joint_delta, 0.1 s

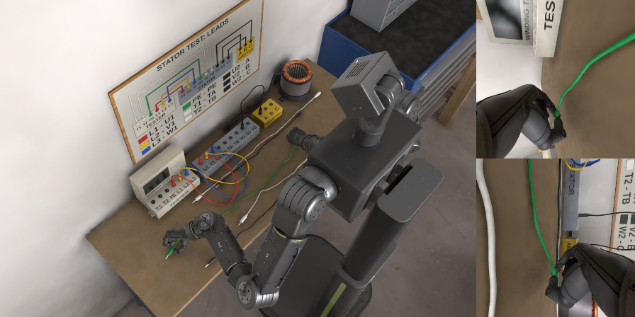R joints -11 30 -42 114 -40 -68 23, 372 -206 871, 27 -63 -73, 92 39 0, 1, tips 15 29 90, 16 49 91, 5 36 60, -8 34 53, -18 33 48. L joints -15 39 -14 103 -24 -70 34, 376 450 871, -15 67 -73, -98 -22 0, 2, tips 15 -28 90, 15 -48 91, 5 -36 59, -8 -34 53, -18 -33 48. Torso joints 878. Base. Camera -180 704 2383, 37 -38 -85, -72 -70 1

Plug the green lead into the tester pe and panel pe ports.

R500499500512502490491499t503523485i505479485m500500498r500500498l500500498 L499503503513504489493498t503476484i504520485m500500498r500500498l501500498
